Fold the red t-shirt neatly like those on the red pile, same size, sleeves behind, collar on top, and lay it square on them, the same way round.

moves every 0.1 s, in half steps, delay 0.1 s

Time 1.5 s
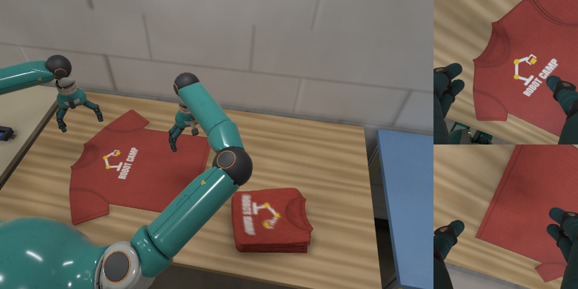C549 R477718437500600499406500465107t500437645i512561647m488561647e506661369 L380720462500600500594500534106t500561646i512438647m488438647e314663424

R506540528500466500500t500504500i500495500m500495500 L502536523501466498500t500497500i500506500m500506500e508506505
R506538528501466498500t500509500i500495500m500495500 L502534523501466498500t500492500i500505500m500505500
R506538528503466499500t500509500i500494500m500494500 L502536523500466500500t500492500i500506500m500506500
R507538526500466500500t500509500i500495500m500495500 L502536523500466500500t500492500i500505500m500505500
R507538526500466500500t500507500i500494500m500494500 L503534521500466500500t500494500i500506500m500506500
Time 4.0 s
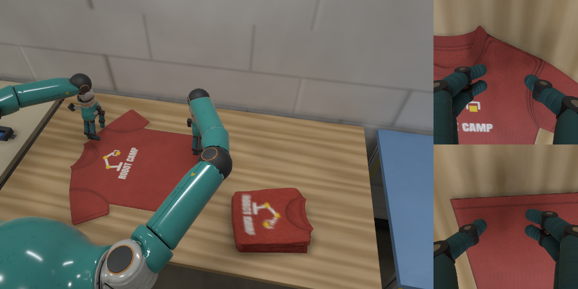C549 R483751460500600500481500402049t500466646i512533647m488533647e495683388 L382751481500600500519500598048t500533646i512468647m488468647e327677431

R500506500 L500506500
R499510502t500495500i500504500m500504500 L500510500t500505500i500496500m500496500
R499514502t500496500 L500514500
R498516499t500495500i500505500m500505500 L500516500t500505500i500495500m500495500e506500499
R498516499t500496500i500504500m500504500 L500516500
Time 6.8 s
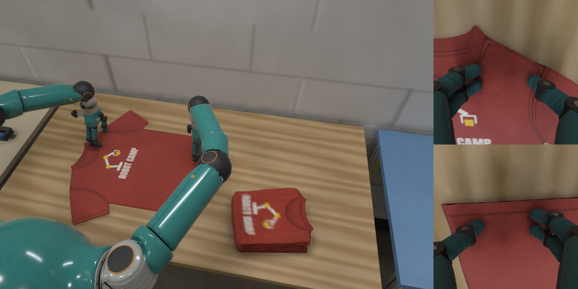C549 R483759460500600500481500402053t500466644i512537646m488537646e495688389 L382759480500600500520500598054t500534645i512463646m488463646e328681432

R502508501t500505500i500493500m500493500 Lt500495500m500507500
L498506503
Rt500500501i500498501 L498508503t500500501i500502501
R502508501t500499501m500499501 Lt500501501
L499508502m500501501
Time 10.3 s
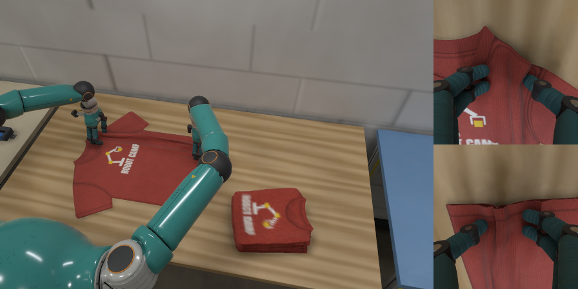C549 R483759461500600500481500402044t500468646i512529646m488529646e495688388 L382759481500600500519500598043t500532645i512471646m488471646e328681432

Rt500522493i500485496m500485496 Lt500479494i500516497m500516497
R500508500t500527490i500480494m500480494 Lt500471490i500522494m500522494
Rt500521492i500482495m500482495 Lt500477491i500519494m500519494
Rt500509498i500490498m500490498 L499504502t500489497i500511498m500511498
R500504500t500499504i500498502m500498502 L500502500t500500502i500503501m500504501
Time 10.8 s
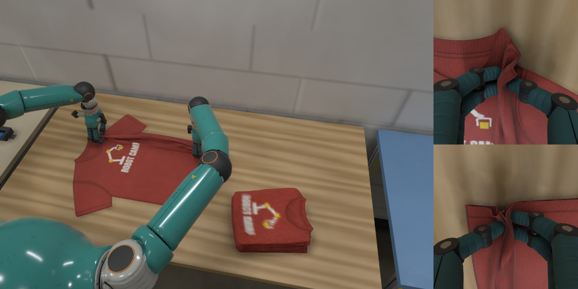C549 R483760461500600500481500402003t500492637i512512642m488512642e495688388 L382760481500600500519500598002t500508638i512488642m488488642e328681432

Rt500496504i500500502m500501502 L500504500t500503503i500500502m500501502
R500506500t500495504i500502503m500502503 L499508502t500504503i500499502m500499502
R500508500 Lt500504503i500498502m500498502
R500510500t500496502i500503502m500503502 Lt500504503i500497502m500497502
Rt500496502i500503502m500503502 Lt500504502
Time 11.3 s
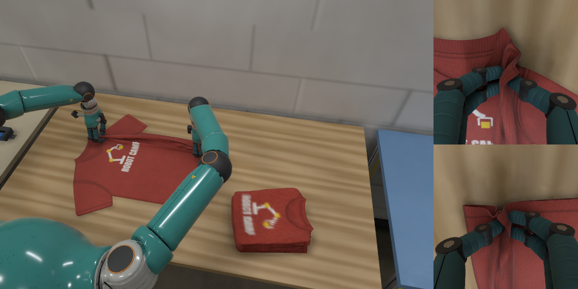C549 R483759460500600501481500402005t500488643i512511644m488511644e495688388 L382760481500600500519500598006t500512643i512489644m488489644e328681432

R500510500 Li500497502
Rt500495502i500505502m500506502 L500510500t500506502i500495502m500495502
R500510500t500491502i500509502m500509502 L500508500t500509502i500491502m500491502
R500508500t500490502i500511502m500511502 Lt500510502i500489502m500489502
Rt500490502i500511502m500511502 Lt500509502i500489502m500489502
Rt500492502i500510502m500510502 Lt500508502i500490502m500491502
Rt500494502i500509502m500509502 Lt500507502i500491502m500492502
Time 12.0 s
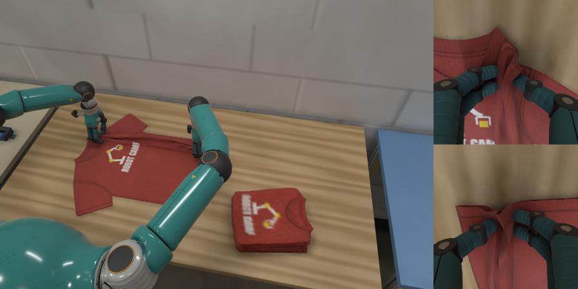C549 R483759461500600501481501402021t500479645i512518645m488518645e495688388 L382759481500600500519500598021t500521644i512482645m488482645e328681432

Rt500495501i500508502m500508502 L498508499m500493502
R500510500t500499500i500503501m500503501 Lt500501500i500497501m500497501
Rt500509497i500495499m500494499 Lt500491498i500506499m500505499
R501508498t500518494i500488497m500488497 Lt500482494i500513497m500512497
Rt500525490i500481494m500481494 Lt500477490i500518494m500518494
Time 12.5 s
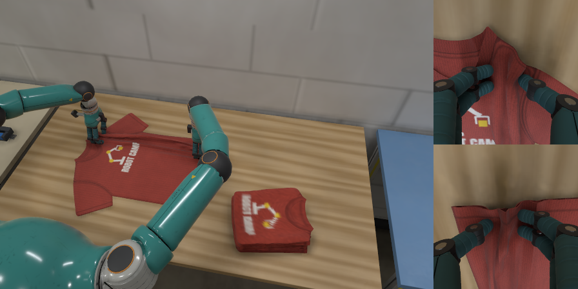C549 R483759461500600500481500402029t500476645i512522646m488522646e495688388 L382759480500600500519500598029t500523645i512477646m488478646e328681432

Rt500521491i500482494m500483494 L499506502t500479490i500517494m500517494
R501504503t500512495i500488496m500488496 L499504502t500489496i500511497m500511497
R500504500t500505499i500494499m500494499 L500504500t500496500i500505500m500505500
R500506500t500501501i500497500m500497500 L500506500t500500502i500502501m500502501
Rt500498502i500500501m500500501 Lt500501502i500500501m500500501
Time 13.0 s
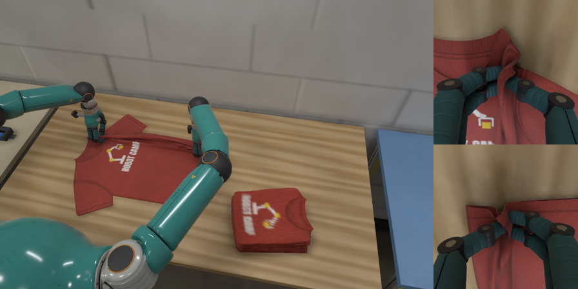C549 R483760460500600500481500402001t500492641i512510643m488510643e495688388 L382760480500600500519500598002t500509641i512489644m488489644e328681432

R500508500t500497502i500501501m500501501 Lt500502502i500499501m500499501
Ri500501501m500501501
Rt500496502i500503502m500503502 Lt500503502i500498502m500498502
Rt500494503i500505503m500505503 Lt500505502i500496502m500496502
Rt500499501i500502501m500502501 Lt500506503i500496503m500496503
Rt500505499i500498500m500498500 Lt500506503i500495503m500495503
R500510500t500507498i500496499m500496499 Lt500506503
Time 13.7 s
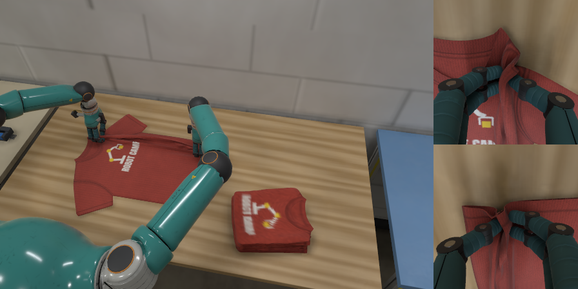C549 R483759461500600501481501402006t500488644i512511645m488511645e495688388 L382759481500600500519500598007t500513644i512488645m488488645e328681432

Rt500509496i500494498m500494498 L500510500t500502501i500498501m500498501
Rt500513494i500490496m500490496 Lt500494498i500504499m500504499
Rt500511495i500491497m500491497 L500510500t500488495i500508497m500508497
Ri500492498 Li500508497m500508497
R502506501t500515493i500489496m500488496 L499506502t500487494i500510496m500509496
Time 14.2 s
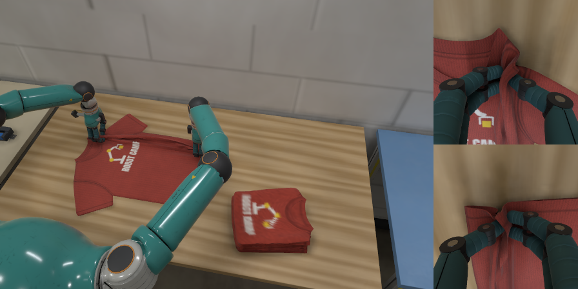C549 R483759460500600500481500402000t500492643i512509644m488509644e495688388 L382760480500600500519500598003t500511644i512490645m488490645e328681432

Rt500520489i500485493m500484493 L499506502t500483492i500513495m500513495
Rt500521487i500483492m500483492 Lt500479488i500516493m500516493
R500508500t500522487m500482492 L499508502t500477486i500518491m500518491
Lt500476486i500519491m500518491
hold
Ri500482492
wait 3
R502498501501500498500 L499498502502500501500
R502486501 L499486502503500499500
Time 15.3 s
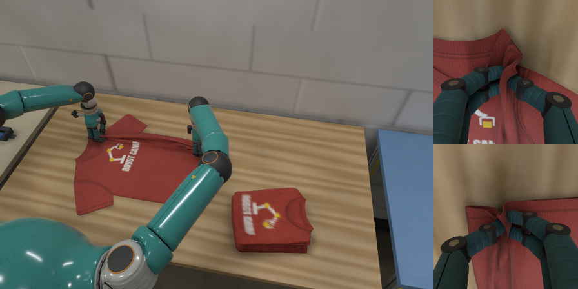C549 R483759460500600500481500402000t500493643i512508644m488508645e495688388 L382760480500600500519500598001t500509644i512491645m488491645e328681432

R502474501503500499500 L497474501504500498500
R500466500504500500500m500483491 L498464499504500498500
R501460498506500499500 L500460500504500500500
R503458499506500499500 L500458500506500499500
R503456499508500498500 L498456499508500498500
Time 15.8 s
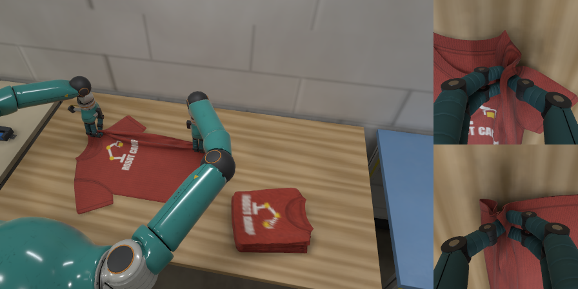C549 R483751461501600504481504402000t500493643i512508644m488508644e497685386 L381751481501600504520496598001t500509644i512491645m488491645e326677431

R500452500508500498500e512470484 L499452497510500499500
R499448497511500497500e513466480 L499450497511498497500
R499450497513500498500e516472477 L498448499512500496500
R501450498513500498500e515472476 L498448499514500497500
R501448498514500497500 L499450497513500498500
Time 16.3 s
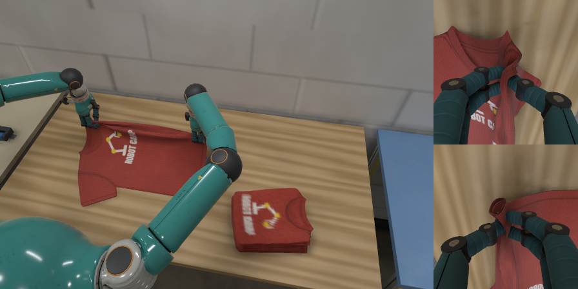C549 R483738460503599514481515403000t500493643i512508644m488507644e501677381 L381738481503599514519485597001t500509644i512491645m488491644e320668428

R501450498514500497500 L498452499513500498500
R501450498513500498500 L500448500514500497500
R501456498511500497500 L499454497511500497500e484470483
R500458500511500497500 L498458499511500497500
R500460500510500499500 L500462500510500499500
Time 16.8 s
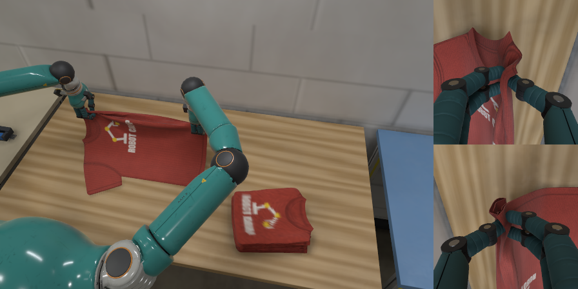C549 R483724460506596526482527405000t500493643i512508644m488507644e504671375 L381724481505596526519473595001t500510644i512491645m488491644e316662424

R501466498508500498500m500483492 L500466500508500498500
R501470498508500498500 L501470498508500498500
R498476499506500499500 L498474499508500498500
R498486499503500499500t500522487 L498484499
R500496500 L500496500
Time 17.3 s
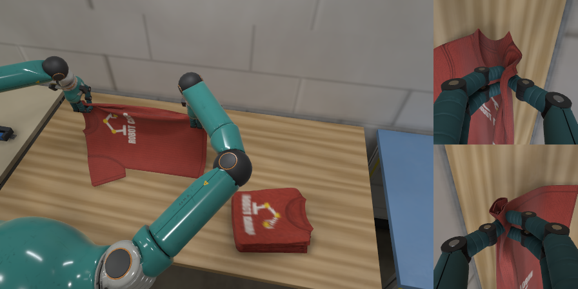C549 R483716460507594533482534408000t500493643i512508644m488507644e506667372 L381716481507594534518466592001t500510644i512491645m488492644e313657421

R502500501
hold
hold
hold
hold
R500494500 L500494500
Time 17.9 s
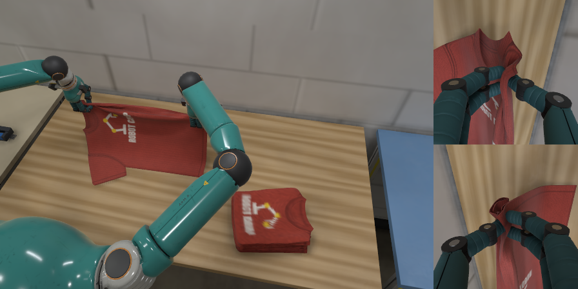C549 R483716460507594533482534408000t500493643i512508644m488507644e506667372 L381716481507594534518466592001t500510644i512491645m488492644e313657421

R500478500503500499500e505510503 L500478500e495502504
R498460499e507508504 L498458499503500499500e494494506
R501448498e500494504 L498446499e494482501
R501442498e494486506 L498442499e500476500
R499442497501502498500e491480504 L498442499502500501500e502472497
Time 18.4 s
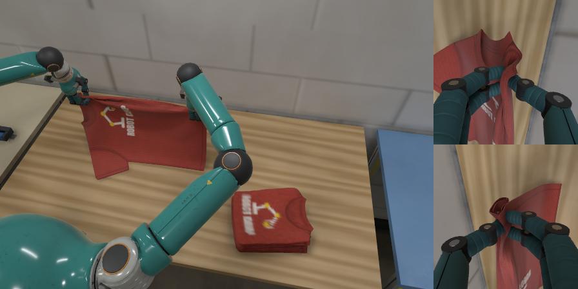C549 R483706460507594534482535408000t500493643i512508644m488507644e506667373 L381706480507594535518465592001t500510644i512491645m488492644e312655421

R500448500e489472498 L500448500e503466492
R500458500e488472497 L500458500e505466492
R500462500502500501500e489474495 L501462498e505468489
R501462498e485472493 L500462500501500498500e505468489
R499462497e480470495 L500460500e508468484
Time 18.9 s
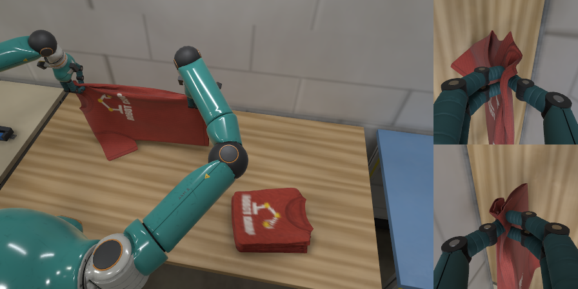C549 R483692460507593536481536409000t500493643i512508644m488507644e503660373 L381692480507593535518464591001t500510644i512491645m488492644e313647419

R500466500e472472496 L499464502e513470482
R501484503498500499500e464480497 L499484502499500502500e519478481
R501506506496500500500e468498502 L501506503496500502500e520494487
R501520506e482514506 L501518506e513510498
R501520503497500501500
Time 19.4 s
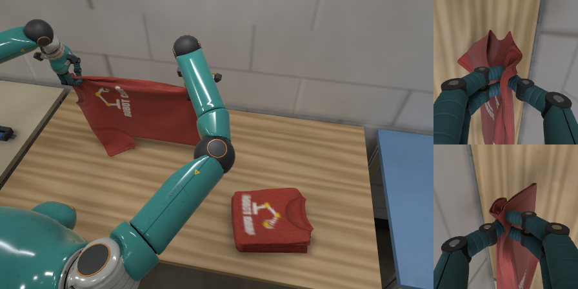C549 R483687460507594534482535408000t500493643i512508644m488507644e496654371 L381687480507594534518465592001t500510644i512491645m488492644e317640415

hold
hold
hold
hold
hold
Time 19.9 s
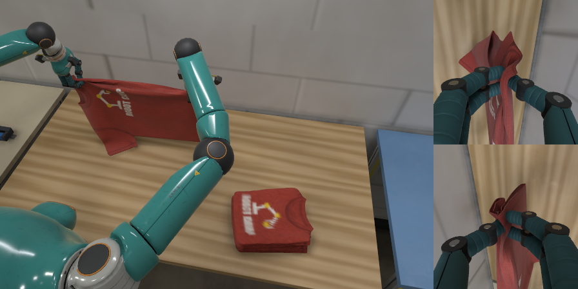C549 R483689460507594534482534408000t500493643i512508645m488507645e495656372 L381689481507594534518465592001t500510644i512491645m488492644e318642415

hold
R500486500503500499500 L500486500504500498500
R501476503508500498500 L501478503508500498500
R501470506513500498500 L501472506511500497500
R504470509514500497500 L500470507514498497500
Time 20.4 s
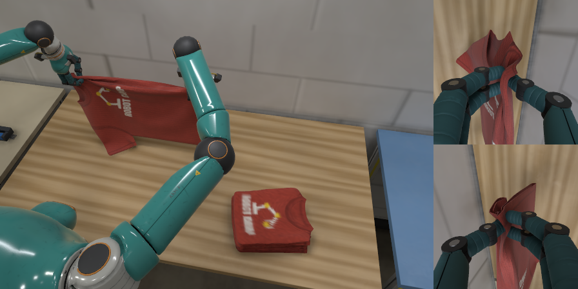C549 R483686461508593537482538409000t500493643i512508644m488507645e496656372 L381686481507592537518462591001t500510644i512491645m488492644e317641415

R503468511515500498500 L503466511515498498500
R502464513517500499500 L502464515517500496500
R505466515518500497500 L504466517517500496500
R504466519519500496500 L503466518519500496500
R503468521519500496500 L503468521521500497500
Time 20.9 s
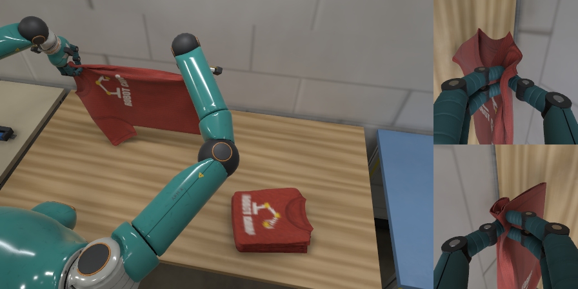C549 R484677465510586551483552416000t500493643i512508644m488507644e498654369 L382677485510586551516448584001t500510644i512492645m488492644e315638414

R504470524521500497500 L504470524519500496500m500518492
R506472525521500497500 L505472526519500496500
R506476528519500496500 L505474529522500495500
R506478532519500496500 L507478530521500497500
R507480535521500497500 L506482532519500496500
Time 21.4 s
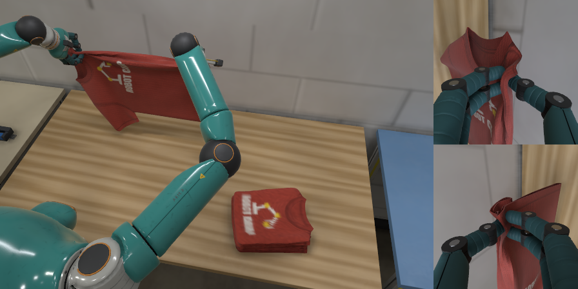C549 R486669473513575565485567427000t500493643i512507644m488507644e499654369 L383669493513574566514433573001t500510644i512492645m488492644e314637413

R507482535519500496500 L507484535519500496500
R508486533518500497500 L507486535518500497500
R506488532517500496500 L506488532515500498500
R507490530514500497500 L507490530514500497500
R506492528513500498500 L506492528512500496500
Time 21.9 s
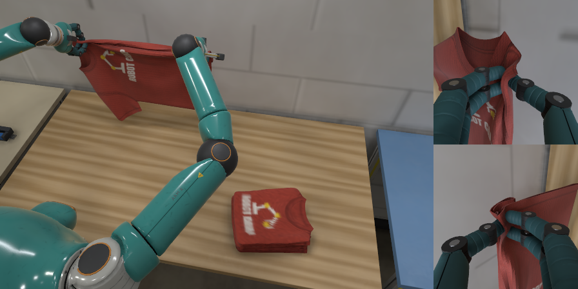C549 R488665482515562577488578439000t500493643i512507644m488507644e497655370 L385665503515563577512422562001t500510644i512492645m488492644e316638414

R504494524511500497500 L504494524511500497500
R503498514 L502496513
R501498503503500499500
R500498500
hold
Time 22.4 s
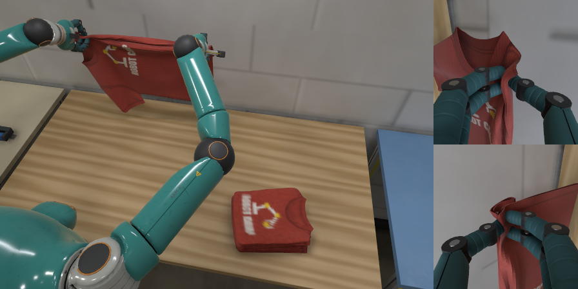C549 R488664486516557580489582444000t500493643i512507644m488507644e495656372 L386664507516558580511418557001t500510644i512492645m488492644e317639415

hold
hold
hold
R501498498
hold
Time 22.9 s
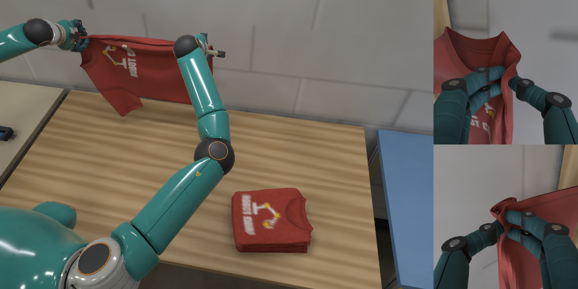C549 R489664486516557580489582444000t500493643i512507644m488507644e496656372 L386664507516558580511418557001t500510644i512492645m488492644e317639415

hold
hold
R500500500
hold
hold
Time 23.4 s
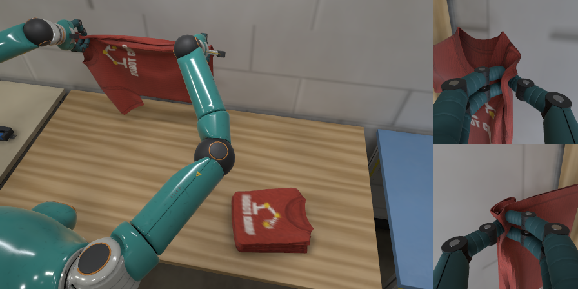C549 R489664486516557580489582444000t500493643i512507644m488507644e496656372 L386664507516558580511418557001t500510644i512492645m488492644e317639415

hold
hold
hold
hold
hold
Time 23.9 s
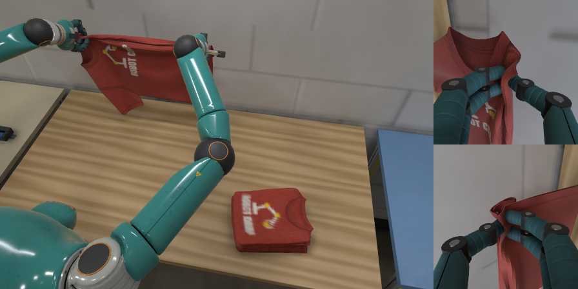C549 R489664486516557580489582444000t500493643i512507644m488507644e496656372 L386664507516558580511418557001t500510644i512492645m488492644e317639415

hold
hold
hold
hold
hold
hold
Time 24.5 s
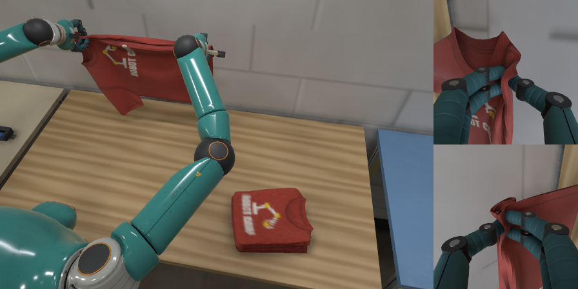C549 R489664486516557580489582444000t500493643i512507644m488507644e496656372 L386664507516558580511418557001t500510644i512492645m488492644e317639415

hold
hold
R501512506 L501512506
R504524509497500501500 L503524511497500501500
R503532511494500501500 L502532513
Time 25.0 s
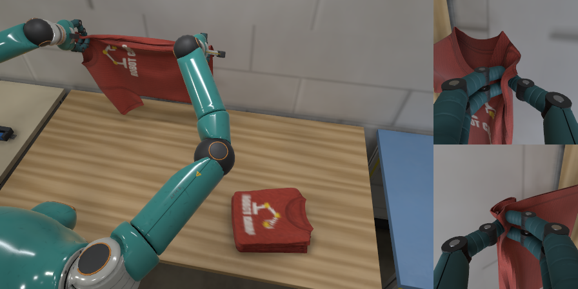C549 R489666487516558580489582443000t500493643i512507644m488507644e495657372 L386666507516558580511419557001t500510644i512492645m488492644e318641415

R500530507 L500530507497500501500
R500530500497500501500 L498532499494500501500
R499528490496500500500 L497528489
R496526476494500501500 L496526476497500501500
R493528462 L492526464496500500500e473496495
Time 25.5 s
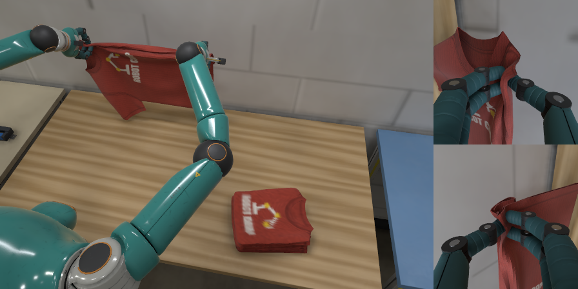C549 R489673487515561578488579440000t500493643i512507644m488507644e495660373 L386674508515561578512421560001t500510644i512492645m488492644e318643416

R492526453496500502500 L489528453494500501500
R492526445494500501500 L489526446494500501500
R491526447 L489528446
R490532451496500502500 L490532451496500500500
R491534454494500501500 L490534456
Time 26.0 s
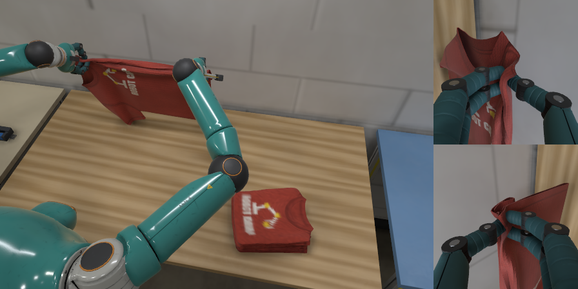C549 R486681475515563576488577438000t500493643i512507644m488507644e504664364 L384681495515564576512423563001t500510644i512492645m488492645e309643414

R491532457 L491532457497500501500
R491534457497500501500e523504470 L491534457496500502500
R493534455496500502500e521504470 L490536456494500501500
R491534457 L491534457
R492534460497500501500 L492534460497500501500
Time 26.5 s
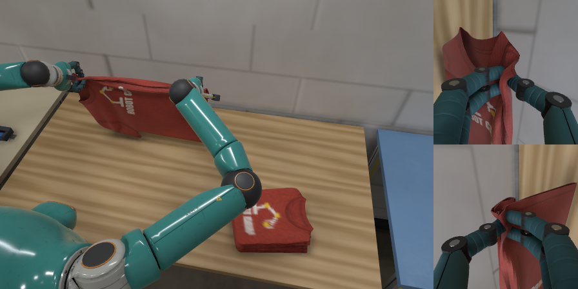C549 R484690462515566574487575435000t500493643i512507644m488507644e511666356 L381690483515566573513425565001t500510644i512492645m488492645e303645412

R493534462496500500500 L493534462
R493530462 L492530464497500501500e488502497
R493530465497500501500 L492530467e489500495
R494528468496500502500 L494528468497500501500e490506496
R495522474 L495522471497500501500
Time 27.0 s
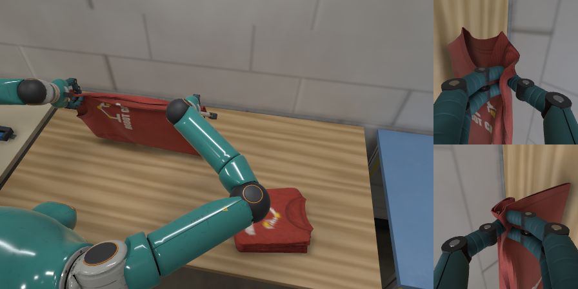C549 R482699452515568572487573433000t500493643i512507644m488507644e515670349 L379699472514568572513427567001t500510644i512492645m488492645e299647411

R494528475497500501500 L495526474
R495522478 L495522478497500501500
R497516482 L494518482
R498510487497500501500 L497510489
hold
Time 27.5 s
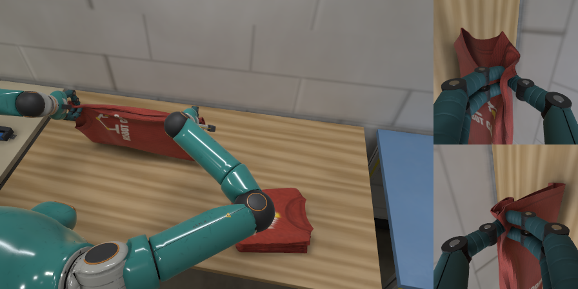C549 R481705445514569571486572432000t500493643i512507644m488507644e517671345 L378705466514569571513428568001t500510644i512492645m488492645e297649411

hold
L500500500
hold
hold
hold
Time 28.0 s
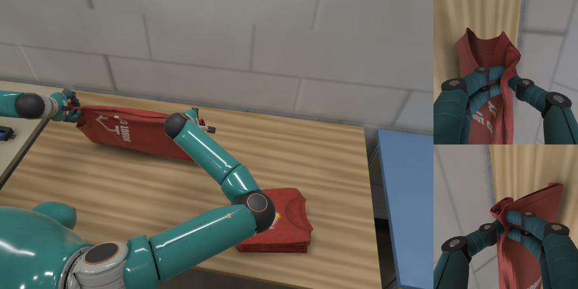C549 R481705445514570570486572432000t500493643i512507644m488507644e517671345 L378705465514570570513428568001t500510644i512492645m488492645e297649411

hold
hold
hold
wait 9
R498508492 L498508492
R496518483 L496516483498500499500
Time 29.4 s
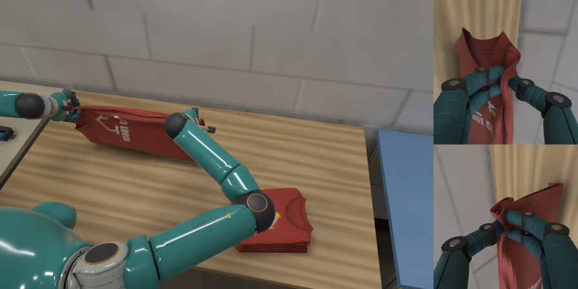C549 R480705445514570570486572432000t500493643i512507644m488507644e517671345 L378706465514569571513428568001t500510644i512492645m488492645e297649411

R497524479 L495522478
R497524475 L494524475
R496526472497500501500 L494528472499500502500
R495530471 L495530471
R494532468 L494534468497500501500e499510502
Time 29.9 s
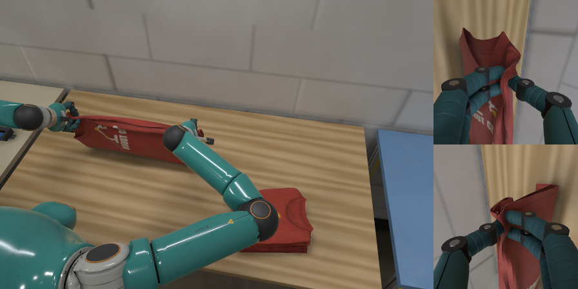C549 R479713437514571570486571431000t500493643i512507644m488507644e519673340 L376713458514570570514429569001t500510644i512492645m488492645e295653411

R493534465497500501500 L493534465e497510501
R493536462 L493534462e497514501
R491536461 L491538461497500501500
R492540460497500501500 L492542460
R492540460 L492540460497500501500
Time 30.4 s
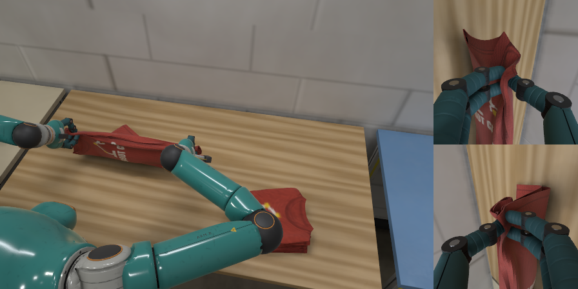C549 R477722428513571569486570430000t500493643i512507644m488507644e521676336 L374722448514572568514430571001t500510644i512492645m488492645e295656411

R493542458497500501500 L490540459497500501500
R491542457497500501500 L491540457497500501500
R491540457497500501500 L491542457497500501500
R491542457497500501500 L491542457e506526506
R491542457497500501500 L491540457497500501500
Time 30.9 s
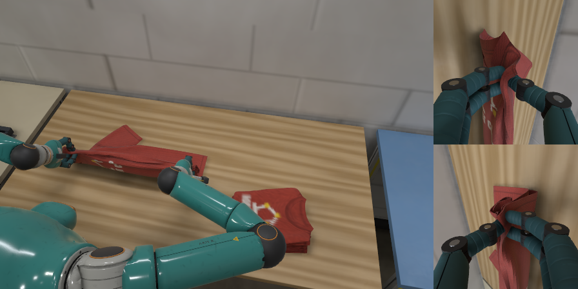C549 R475733416513573567486568428000t500493643i512507644m488507644e522680329 L372733437513574566514432572001t500510644i512492645m488492645e295664412

R493540458497500501500 L490540459
R492536460497500501500 L492538460497500501500
R492538460 L492538460
R493536462497500501500 L491536461497498501500
R493534462 L493534462
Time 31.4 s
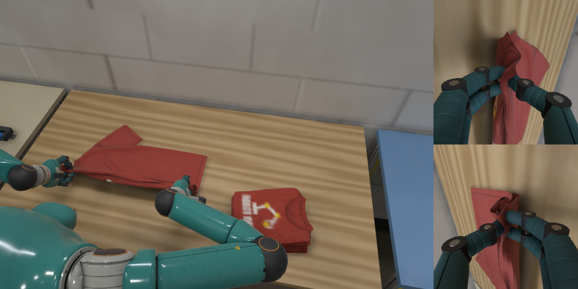C549 R472745404513575565485566426000t500493643i512507644m488507644e523685322 L370745424513575565514434574001t500510644i512492645m488492645e297675412

R492530464 L493530465e507526500
R492528467497500501500 L492528467497500501500
R495524471 L493524470
R495524471497500501500 L495524471497500501500e524498510
R495520474 L498520473e553464528
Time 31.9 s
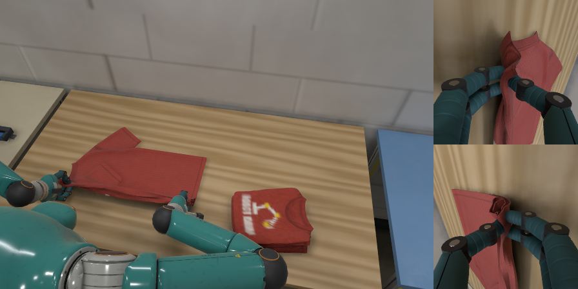C549 R471751396512576564485565425000t500493643i512507644m488507644e523688319 L368752416512576563514435575001t500510644i512492645m488492645e298680412

R497516479 L498516480e562450529
R498510487 L495510490e539466517
hold
L498500499497500501500
hold
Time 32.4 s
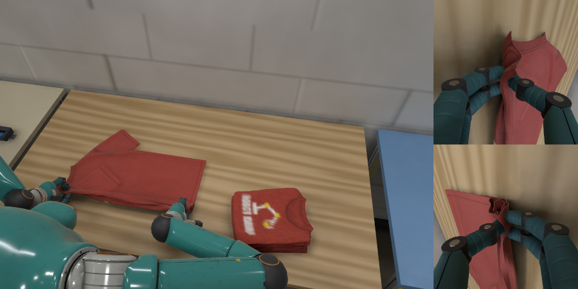C549 R470754392512576563485565425000t500493643i512507644m488507644e523690316 L367755412513576563515436575001t500510644i512492645m488492645e309673417

L500500500
hold
hold
R500502500498500499500
R499504497497500501500 L499504497
R499506494497500501500 L499506494497500501500
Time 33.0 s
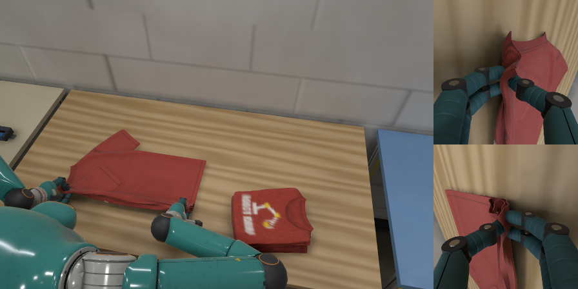C549 R470754392512577563485564425000t500493643i512507644m488507644e523690316 L367754412513577563515436575001t500510644i512492645m488492645e308673416

R498508492497500501500 L500508493
R497508493497500501500 L500508493497500501500
R499508494497500501500 L499506494497500501500
R499506497497500501500 L499504497497500501500
R499502497
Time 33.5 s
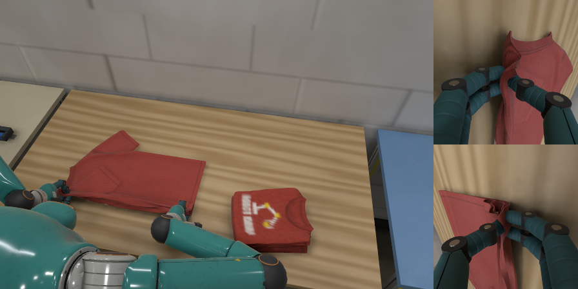C549 R470756390512578561485562423000t500493643i512507644m488507644e523691316 L367756411512579561515438577001t500510644i512491645m488492645e309674416

hold
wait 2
R500498500497500501500t500519489i500485493m500486493 L501498498497500501500t500479488i500516493m500515493
R500496500496500500500t500508495i500494497m500494497 L499496497t500489494i500507497m500506497
R499494497494500501500t500488502i500512502m500512502 L499492497494500501500t500510500i500489501m500488501
R499492494492500502500t500490503i500508502m500509502 L499492497490500501500t500508502i500492502m500492502
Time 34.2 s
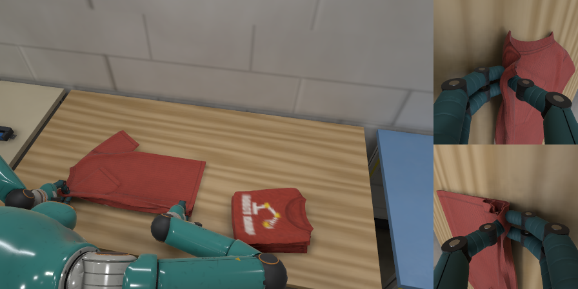C549 R469756390512580559485560422000t500493643i512507645m488507644e523690317 L367756410512580559515439578001t500510644i512491645m488492645e308673416

R498492492486500503500t500480503i500518502m500518502 L500492493487500502500t500518502i500483502m500482502
R497490489483500504500t500492502i500506501m500507501 L498490487483500504500t500508502i500493501m500493501
R498486487481500504500t500489500i500511500m500511500 L497484486481500504500t500512500i500488500m500488500e494460501
R497480489476500504500t500486500i500515500m500515500 L497478486476500504500t500513500i500486500m500486500e495446497
R500472493474500505500i500514500m500514500 L498474492475500506500e490438494
